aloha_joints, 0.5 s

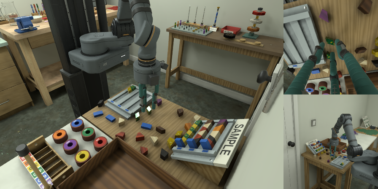R joints -49 81 32 107 -11 47 14, 472 -70 47, 1 0 -100, 86 52 1, 38. Torso joints 732. Base. Camera 829 -522 531, -52 61 -59, 76 64 -1
[-0.854, 1.411, 0.551, 1.876, -0.199, 0.820, 0.246, 0.30, 0.732, 0.000, 0.000, 0.000]

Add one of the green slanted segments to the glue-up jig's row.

[-0.867, 1.426, 0.603, 1.890, -0.170, 0.737, 0.262, 0.30, 0.732, 0.000, 0.000, 0.000]
